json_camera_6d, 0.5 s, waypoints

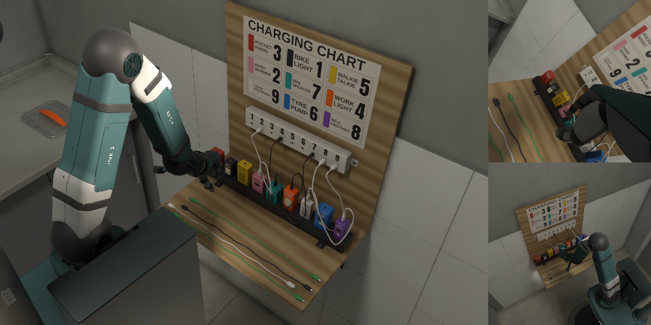R -83 53 1346, 19 69 70, 38 -71 60, 14, tips 15 26 125, 15 68 125, 6 43 74. Base. Camera 1989, 0 -74 -67
{"arm": {"position": [-0.083, 0.053, 1.346], "rotation": [-0.907, -0.146, 0.396, 0.375, -0.708, 0.599], "gripper": 0.014, "thumb": [0.015, 0.026, 0.125], "index": [0.015, 0.068, 0.125], "middle": [0.006, 0.043, 0.074]}, "base": [0.000, 0.000, 0.000]}

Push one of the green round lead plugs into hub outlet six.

{"arm": {"position": [-0.103, 0.071, 1.416], "rotation": [-0.868, -0.348, 0.354, 0.495, -0.651, 0.575], "gripper": 0.002, "thumb": [0.015, 0.035, 0.125], "index": [0.016, 0.059, 0.126], "middle": [0.006, 0.043, 0.074]}, "base": [0.000, 0.000, 0.000]}
